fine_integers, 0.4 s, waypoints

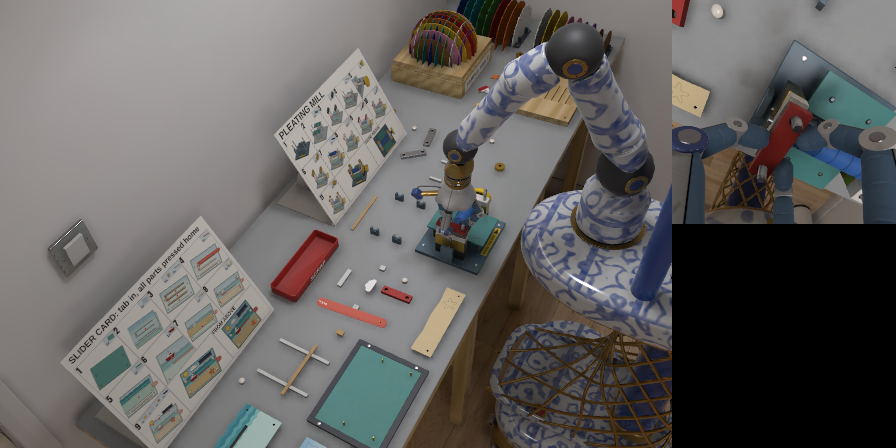R 377 129 105, 1 2 -100, 2 -100 -2, 26, tips 0 -22 133, 17 10 132, -18 10 132. Base. Camera -43 1120 1290, 42 -54 -73, -84 -53 -9
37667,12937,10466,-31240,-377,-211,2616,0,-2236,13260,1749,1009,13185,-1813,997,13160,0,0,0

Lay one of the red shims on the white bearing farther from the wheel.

37655,12750,9940,-31239,-379,-197,1171,0,-1826,13090,1644,653,13003,-1761,728,13064,9,-6,1
